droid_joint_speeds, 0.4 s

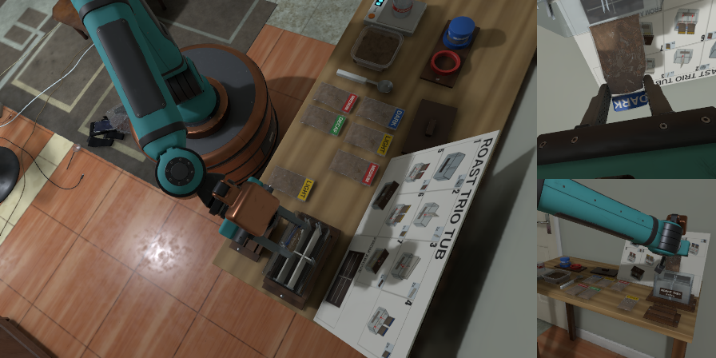R joints 3 1 109 81 34 -94, 833 90 999, 77 51 -38, -55 84 1, 46. Camera 984 97 1640, -39 1 -92, 45 87 -18

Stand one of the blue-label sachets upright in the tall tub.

[0.05, 0.09, -0.08, 0.12, 0.07, -0.11, 0.58]
